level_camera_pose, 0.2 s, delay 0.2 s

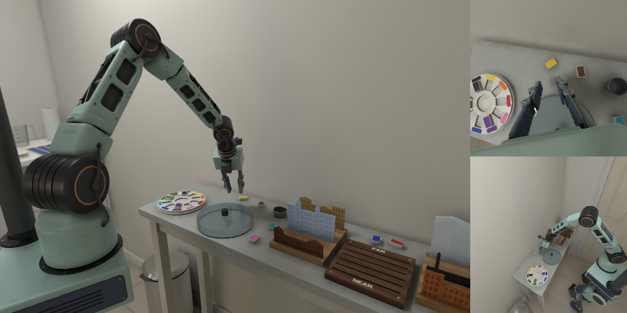R -20 419 1015, 10 90 42, 98 0 -22, 34. Base. Camera 504, -1 28 96, 100 4 0
R495605504510590542598500478034 B500500500

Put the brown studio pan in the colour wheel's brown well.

R517607505513590542596499471034
